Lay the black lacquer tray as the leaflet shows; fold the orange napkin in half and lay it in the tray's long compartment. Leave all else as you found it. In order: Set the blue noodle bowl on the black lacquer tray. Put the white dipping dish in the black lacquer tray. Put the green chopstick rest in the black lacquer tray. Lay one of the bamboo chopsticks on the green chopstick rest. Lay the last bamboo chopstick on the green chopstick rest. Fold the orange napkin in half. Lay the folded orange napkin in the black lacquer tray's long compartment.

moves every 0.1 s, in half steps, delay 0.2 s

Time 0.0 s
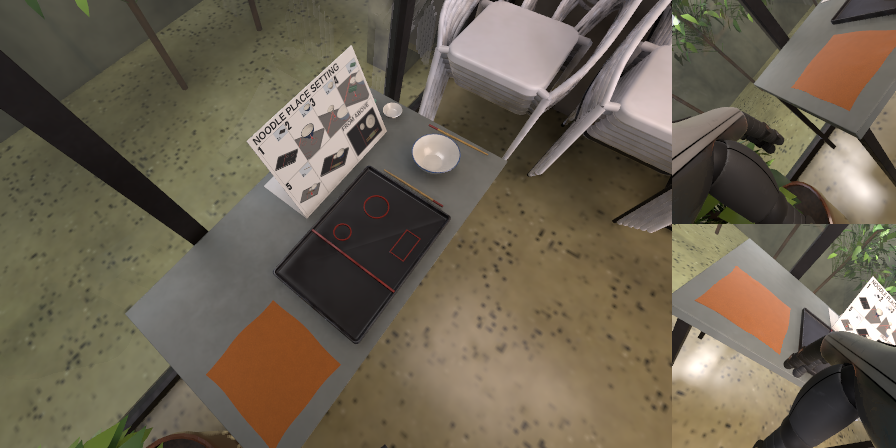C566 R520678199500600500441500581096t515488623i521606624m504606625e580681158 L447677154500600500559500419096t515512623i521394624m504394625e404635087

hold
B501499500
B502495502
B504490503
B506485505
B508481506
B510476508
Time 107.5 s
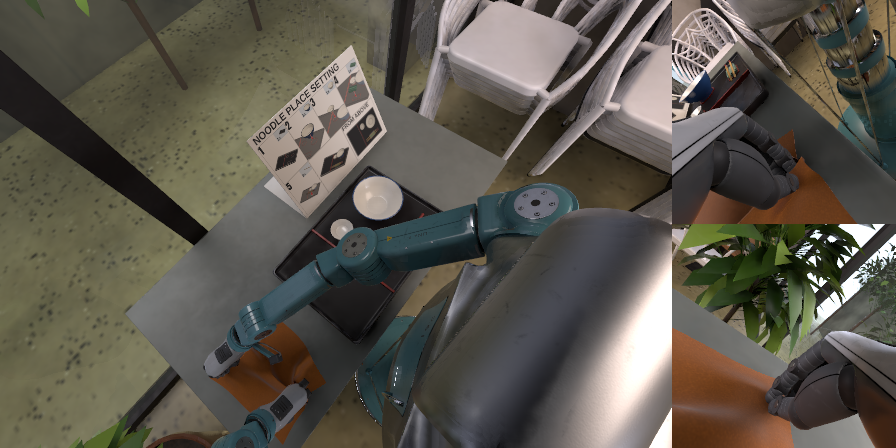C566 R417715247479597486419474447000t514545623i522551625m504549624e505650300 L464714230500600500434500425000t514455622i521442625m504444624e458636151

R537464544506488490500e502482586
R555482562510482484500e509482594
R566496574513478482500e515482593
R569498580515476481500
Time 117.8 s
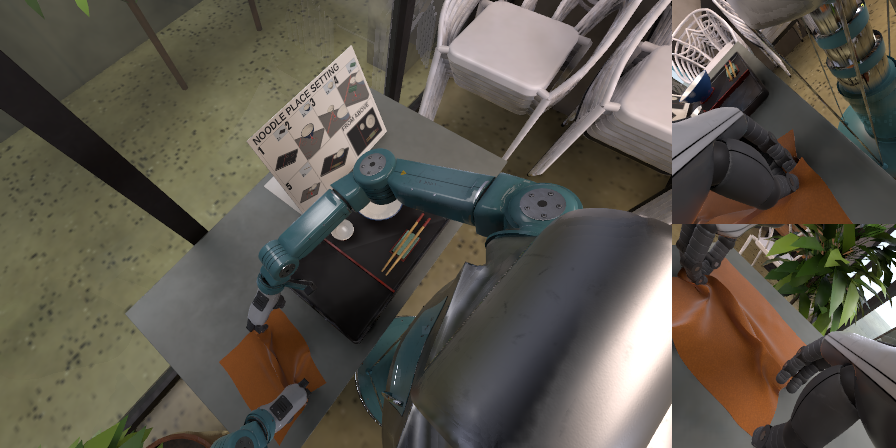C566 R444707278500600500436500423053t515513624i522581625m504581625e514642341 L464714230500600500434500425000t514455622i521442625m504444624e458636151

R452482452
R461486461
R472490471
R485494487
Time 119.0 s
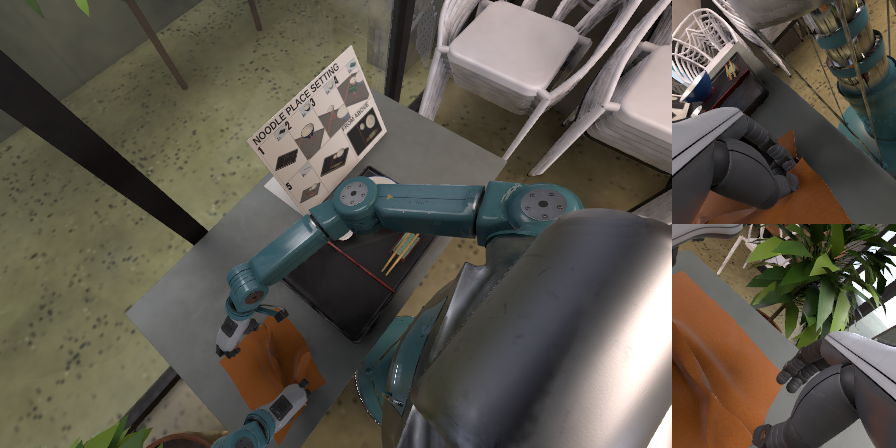C566 R431703264499600499434498425047t515516625i521579625m504579625e504640323 L464714230500600500434500425000t514455622i521442625m504444624e458636151

R493524486491514509500t500504500i500495500m500495500
R493524486491514509500t500504500i500496500m500495500
R495524489493512508500t500505500i500496500m500495500
R496522491496508506500t500505500i500496500m500495500e504510494
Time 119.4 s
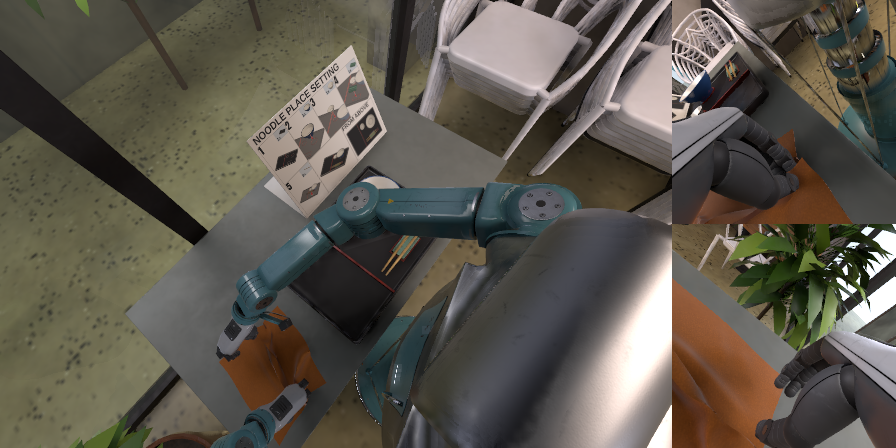C566 R429708261493599492428490432036t515521625i521573625m504573625e505644322 L464714230500600500434500425000t514455622i521442625m504444624e458636151

R497520495497504504500t500505500i500496500m500495500
R499518498499502503500t500505500i500496500m500495500
R500518500t500505500i500496500m500495500
R500516500t500505500i500496500m500495500
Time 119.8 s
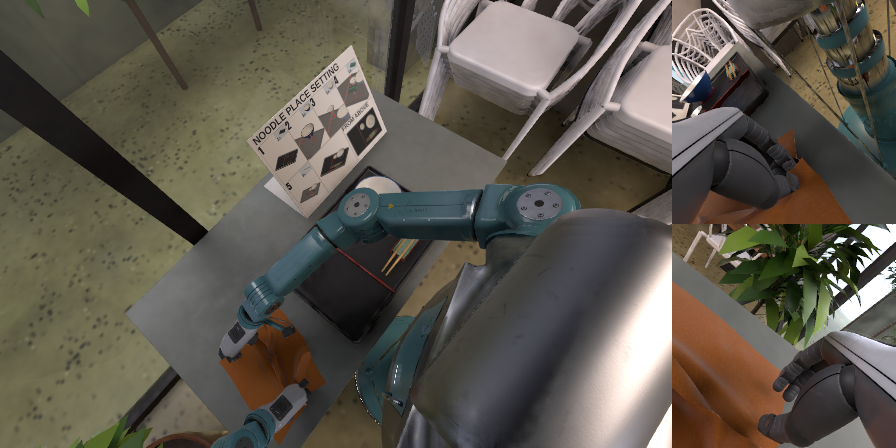C566 R428712259489599490424485436025t515527625i521568625m504567625e506647321 L464714230500600500434500425000t514455622i521442625m504444624e458636151

R500516500t500505500i500496500m500495500
R499516498t500501499i500496500m500495500
R493518490498502501500i500495500m500495500
R485518483497504504500i500495500m500495500
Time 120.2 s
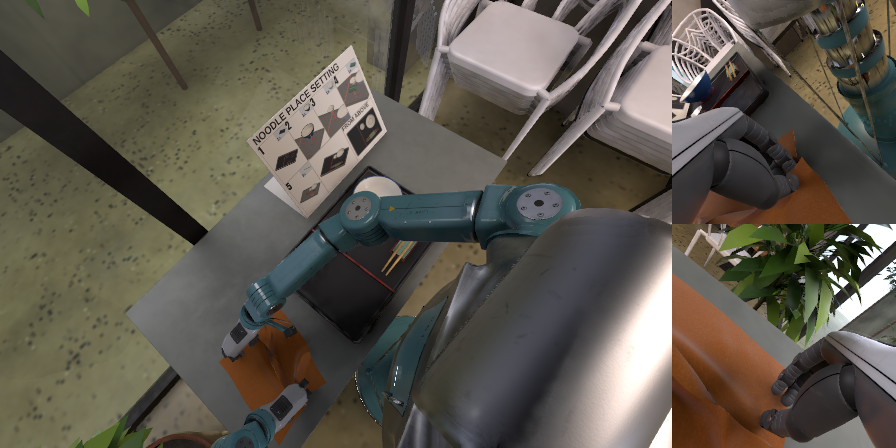C566 R428714259488599490424484437016t515531625i521563625m504561625e507649319 L464714230500600500434500425000t514455622i521442625m504444624e458636151

R480518478496506504500t500502500i500495500m500495500
R478520473496506504500t501505499i500495500m500495500
R477522471495506507500i500495500m500495500
R476524470494506510500i500495500m500495500
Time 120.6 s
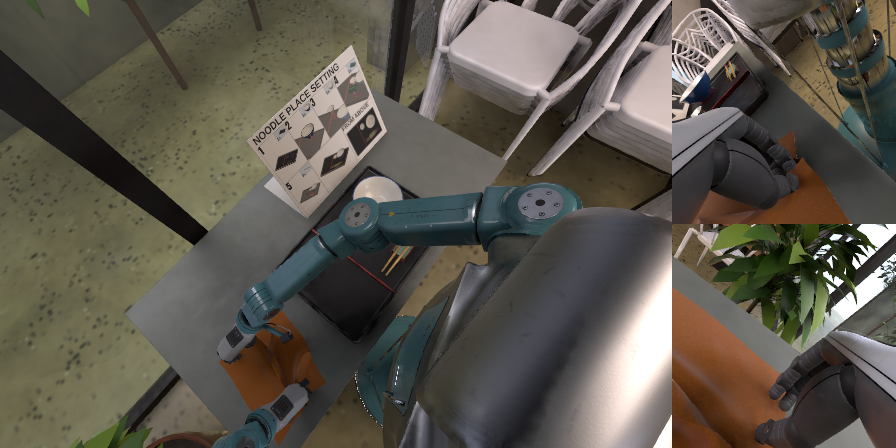C566 R425714256486598489422483439025t513516626i521557625m504555625e506649316 L465714230500600500434500425000t514455622i521442625m504444624e458636151

R476526470494506510500t504518499i500495500m500495500
R475526468492506511500t505503500i500494499m500495499
R475526468490506512500t506499501m500499500
R480526470488504512500t507511502i500495497m500498498
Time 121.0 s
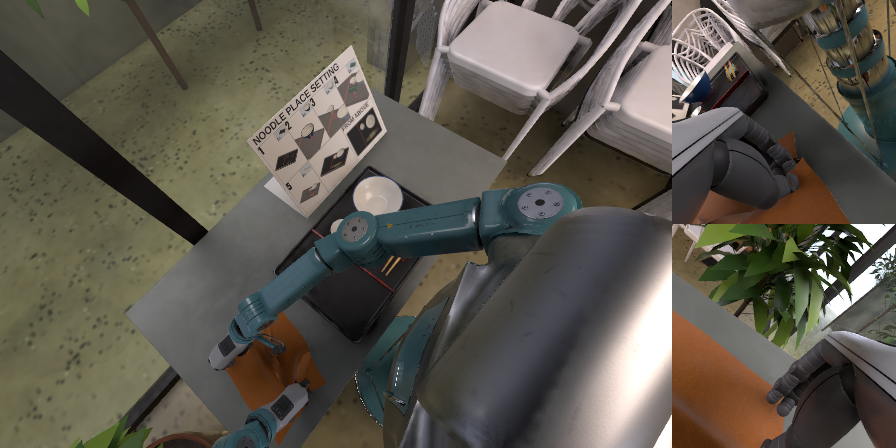C566 R420713252484598490420481443038t509497624i521552626m504549626e504648307 L465714230500600500434500425000t514455622i521442625m504444624e458636151

R488526477t508529504i499490495m501495497
R496522487t509538505i499489494m501494496
R502512495t510531504i500505501m500508501
R503498496t510519504i502535507m499528505
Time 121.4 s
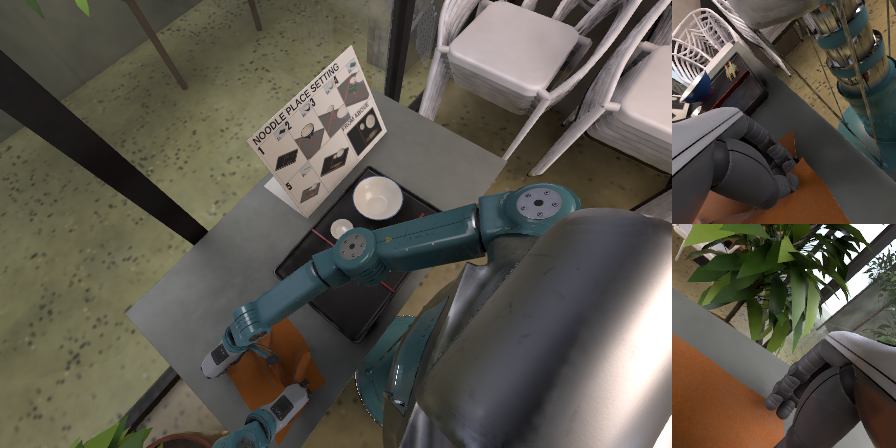C566 R417713248482598490419480445041t505487621i520542622m505544623e503647298 L465714230500600500434500425000t514455622i521442625m504444624e458636151

R507478501492496506500t509508502i502552506m499546504
R513460513497490499500t506497500i501541502m500536501
R522460531505484491500i500524498m500520499e494470559
R529472541511480486500m500511498e494468552
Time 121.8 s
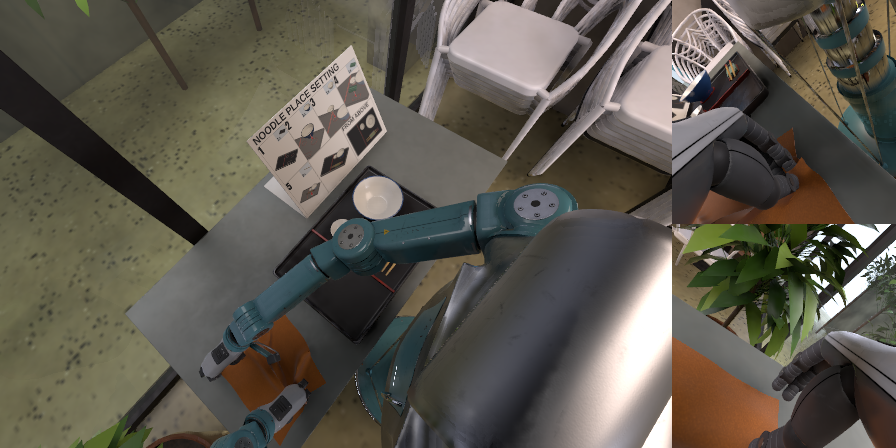C566 R418710248482598488420478444060t514503625i521579627m504578627e504648304 L464714230500600500434500425000t514455622i521442625m504444624e458636151

R533478544513476482500t500499500
R534478541513476482500
R529482535513480485500
R520488526510486488500
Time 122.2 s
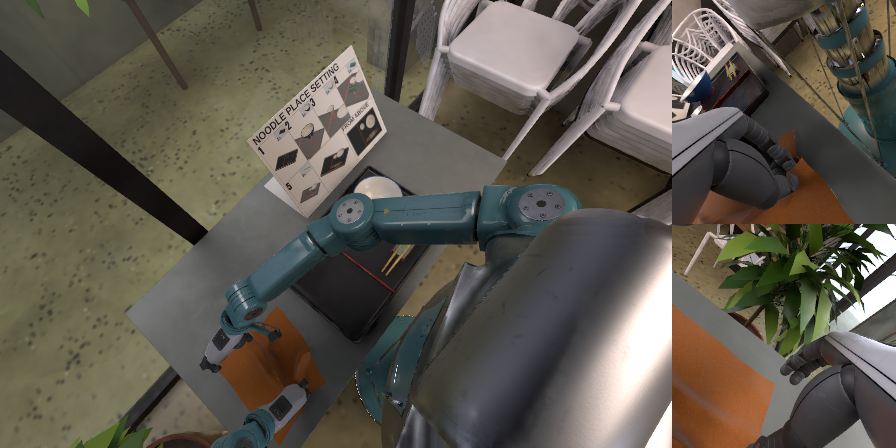C566 R425704257493600494428491431080t515499625i521594625m504594625e502642315 L464714230500600500434500425000t514455622i521442625m504444624e458636151

R512494514505492493500
hold
hold
R500502500500500500500
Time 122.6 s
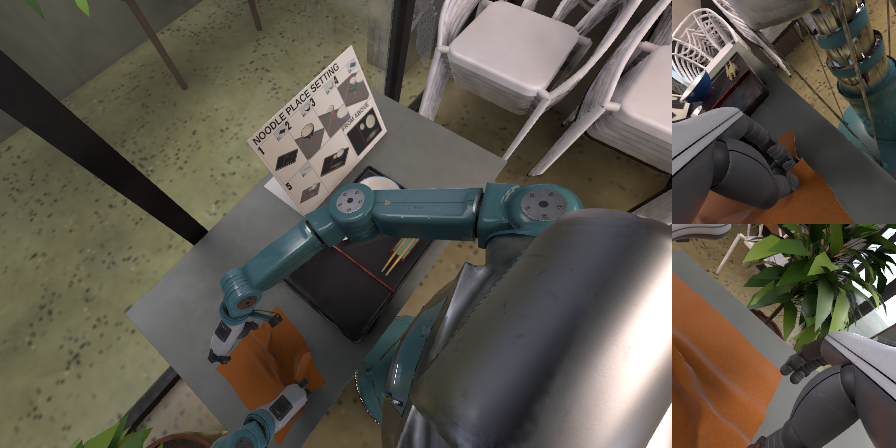C566 R428702262500600500434500425080t515499625i521594625m504594625e502639319 L464714230500600500434500425000t514455622i521442625m504444624e458636151

Rt500501500i500497500m500497500
R507514501500504500500t500503500i500498500m500498500
R514528502500508500500t500514501i500491501m500495500
R521542503498512501500t500502500i500499500m500499500
R524548504499514503500t500509500i500493500m500496500
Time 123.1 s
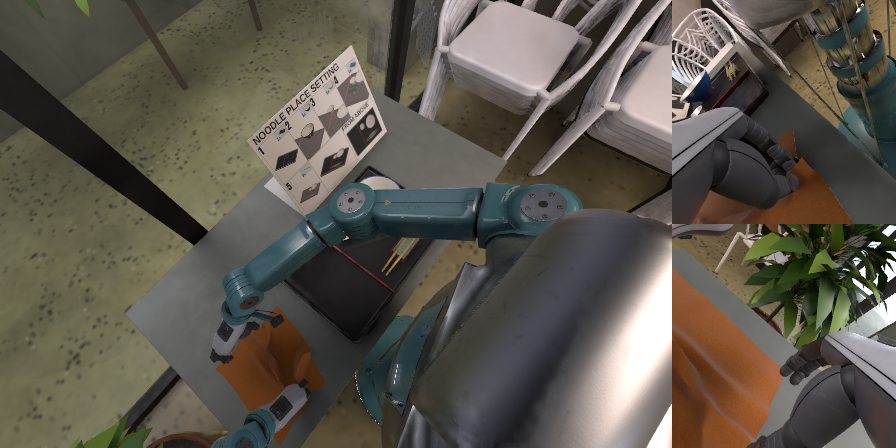C566 R429704262500600500433500426076t515501625i521592625m504592625e502640319 L464714230500600500434500425000t514455622i521442625m504444624e458636151

R519542502499510503500t500495499i500503499m500501500
R509530500500506500500e513526498
R503526501
R500520500500500500500t500499500i500499500m500499500
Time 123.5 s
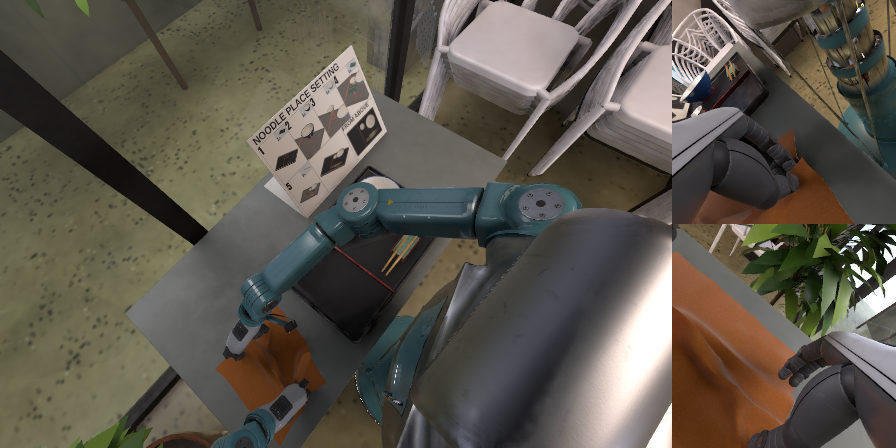C566 R434713263499600499427499432067t515506625i521588625m504590625e505644322 L464714230500600500434500425000t514455622i521442625m504444624e458636151

R500512500t500501500i500499500
Rt500506500i500495500m500498500
R501508502t501519500i500488500m500494500
Rt502532497i499481499m500490499
